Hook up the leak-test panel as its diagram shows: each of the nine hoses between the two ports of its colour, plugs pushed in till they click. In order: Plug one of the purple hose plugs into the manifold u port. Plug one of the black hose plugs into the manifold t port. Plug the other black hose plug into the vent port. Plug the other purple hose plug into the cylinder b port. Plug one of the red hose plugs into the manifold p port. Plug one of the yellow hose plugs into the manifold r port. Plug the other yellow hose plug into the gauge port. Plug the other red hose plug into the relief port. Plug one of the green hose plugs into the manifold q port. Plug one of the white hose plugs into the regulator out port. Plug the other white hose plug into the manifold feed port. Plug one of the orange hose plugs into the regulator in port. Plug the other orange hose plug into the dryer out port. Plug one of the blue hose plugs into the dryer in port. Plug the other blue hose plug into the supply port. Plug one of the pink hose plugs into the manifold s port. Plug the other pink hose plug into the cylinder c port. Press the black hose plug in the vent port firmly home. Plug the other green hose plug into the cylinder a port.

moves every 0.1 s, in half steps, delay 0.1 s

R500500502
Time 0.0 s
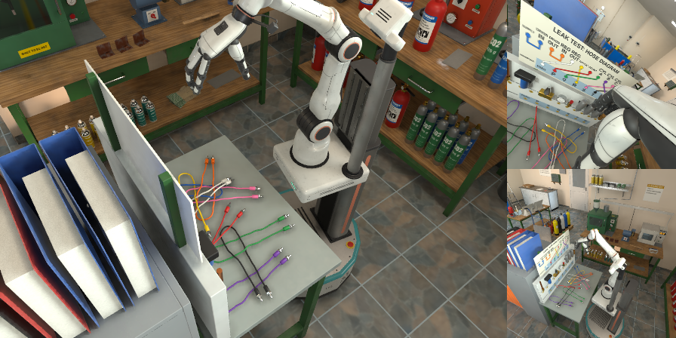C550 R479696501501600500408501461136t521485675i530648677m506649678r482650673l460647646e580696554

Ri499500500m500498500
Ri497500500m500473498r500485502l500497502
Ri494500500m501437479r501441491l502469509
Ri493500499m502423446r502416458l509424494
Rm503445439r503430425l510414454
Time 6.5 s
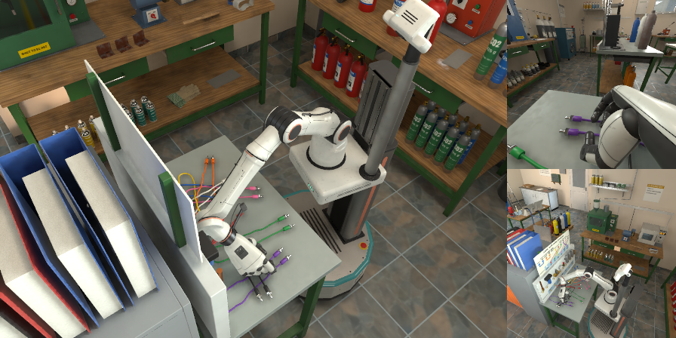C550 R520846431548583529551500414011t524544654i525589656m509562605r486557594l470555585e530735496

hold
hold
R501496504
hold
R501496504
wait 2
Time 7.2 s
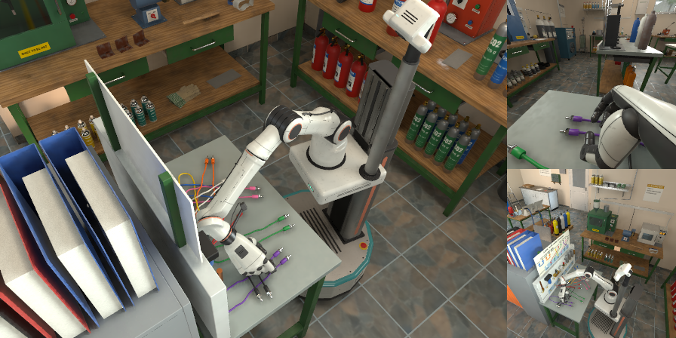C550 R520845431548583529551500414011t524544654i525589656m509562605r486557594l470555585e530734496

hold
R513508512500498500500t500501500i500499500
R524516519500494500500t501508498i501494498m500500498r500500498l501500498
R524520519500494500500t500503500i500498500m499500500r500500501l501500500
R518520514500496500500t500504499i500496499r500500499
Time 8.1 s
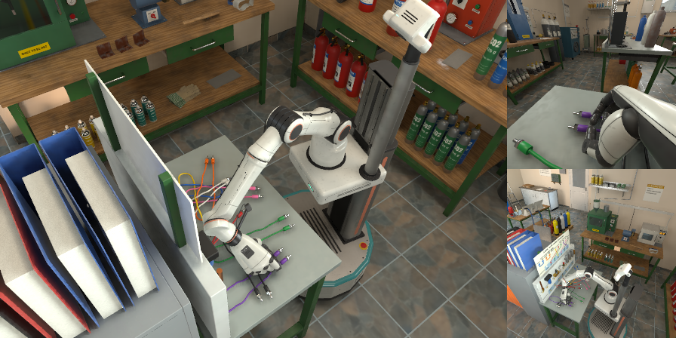C550 R525852435547583531555500416000t525555651i526579653m509561603r486558592l470556583e530735495

R503514504
R503510504502498498500r500500502l500500503
Ri499503501
hold
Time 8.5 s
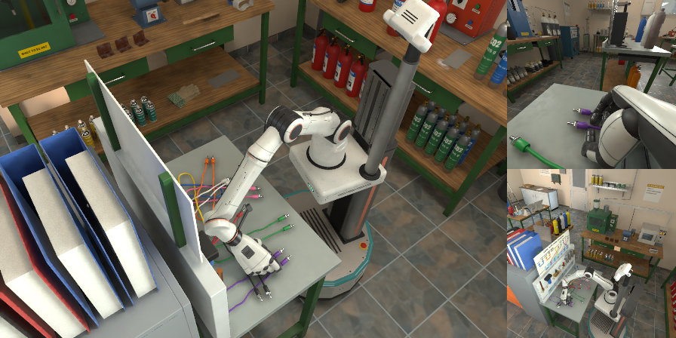C550 R525853435545584529555499416003t524549655i526584657m509562605r486557593l470555584e530734496

hold
Rt500506500i500496500
Ri500495500l500501501
Ri501495500
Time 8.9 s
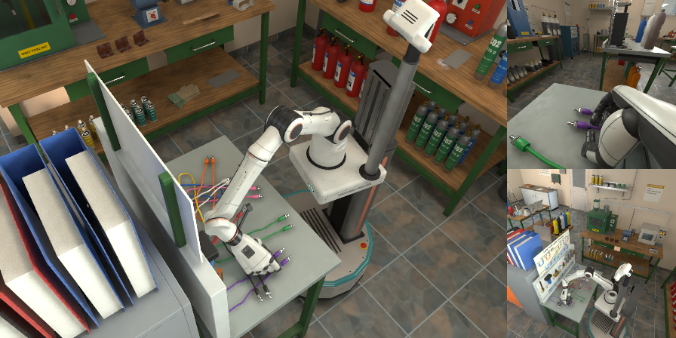C550 R525853435545585528555499416003t524549655i525584657m509562606r486557594l470555584e530734496

Rt500503500i501494500
Rt500503500i501494500l499500501
Rt500498500i500494500
Ri500497499
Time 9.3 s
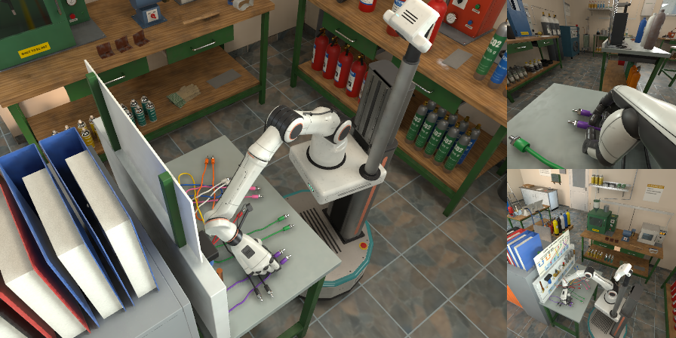C550 R525853435545585528554499416000t524554655i526579658m509562605r486557594l471555584e530734496

Rt500505497i501494496m500500499r500500499l500501500
Rt501512495i502489494m500500495r500500496l500501497
Rt502517492i503485491l500500496
Rm500500495r500500496l500500496
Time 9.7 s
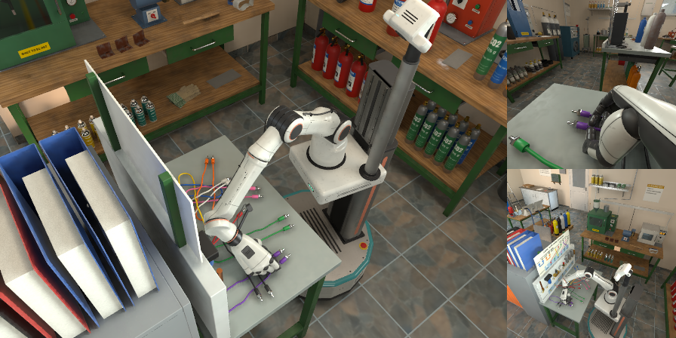C550 R525853435545584529555499416000t524555654i526576656m509562604r486557592l471556583e530734496

Rm500500496r500500496l500501496
Rm500500496r499500496
Rm500500496r499501496l500501497
Rm500500496r500501496l500501497
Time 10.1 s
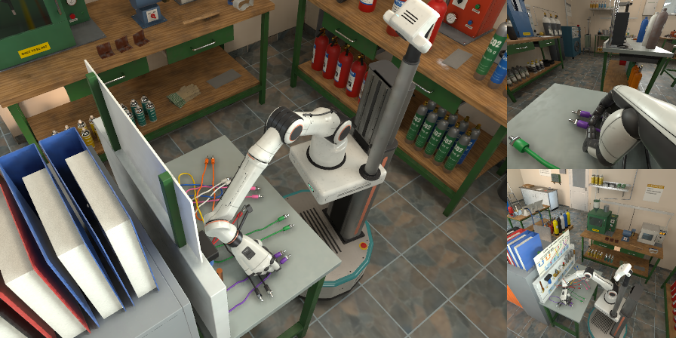C550 R525853435545584530556499417000t525556654i526575656m509562598r486557587l470557578e530735495

Rm500500496r500501496l500501497
Rm500500496r500501496l500501497
Rm500501496l500501497
Rr499502498l500501498
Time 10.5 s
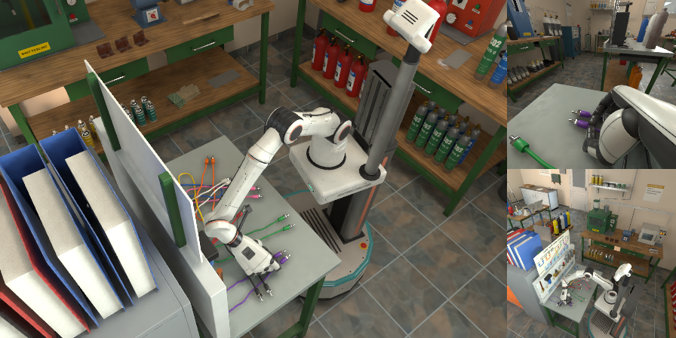C550 R525854435545584530556499417000t525556654i527575656m509562592r486558582l470558574e530735495

R501500508m500501498
R501484508m500501499r499502499
R503472506r500502499
R501464504t501513494i502488494
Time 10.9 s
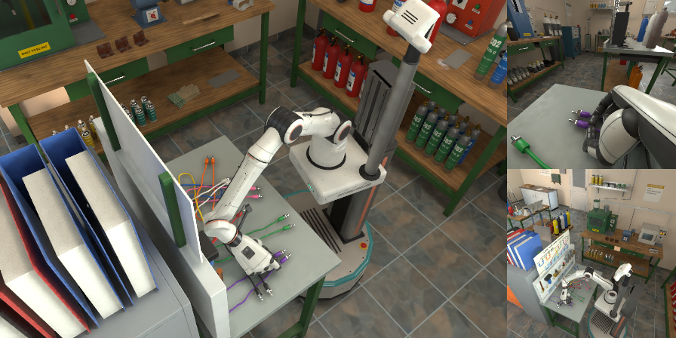C550 R525852435546584530556500417000t525556654i527575656m509564589r486559580l469559573e530734496

R502470502t501508496i502492496m500500499r500502498l500501499
R500484502t501506497i501494497
Rt501507497i502493497r499501499
Rt501509496i501491496
